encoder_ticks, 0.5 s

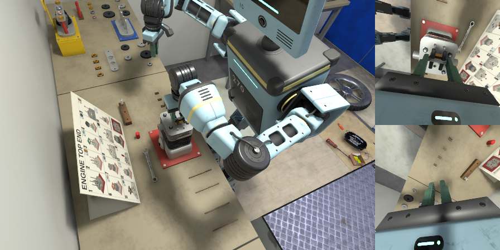R joints 125 66 -86 116 -74 104 -83, 398 -328 282, 0 1 -100, 70 71 0, 15. L joints 116 19 -82 102 -80 98 -5, 419 29 245, -1 -1 -100, 100 0 -1, 43. Torso joints 468. Base. Camera 653 502 920, -30 -51 -81, -91 40 8
3474,2805,1071,3371,1201,3233,1099,15,3369,2259,1111,3208,1135,3161,1986,43,468,0,0,2048

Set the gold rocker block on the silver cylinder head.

3474,2805,1071,3371,1201,3233,1099,15,3361,2260,1105,3210,1125,3153,1992,25,468,0,0,2048
